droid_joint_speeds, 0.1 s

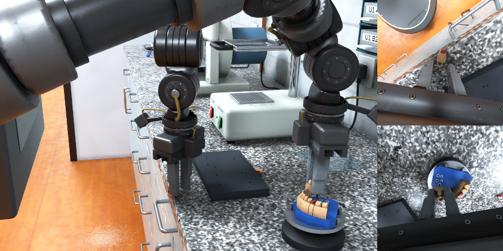R joints 113 -1 -130 74 -57 34 -6, 602 -70 92, -2 1 -100, -14 -99 -1, 17. L joints 103 13 -111 125 -68 1 -29, 395 101 25, 0 0 -100, 75 66 0, 27. Torso joints 718. Camera 246 -691 429, 20 93 -32, 98 -21 0

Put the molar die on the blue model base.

[-0.05, 0.01, -0.01, 0.00, 0.02, -0.04, 0.00, 1.00, -0.07, -0.01, -0.04, -0.05, 0.01, -0.06, -0.04, 0.76, 0.000]
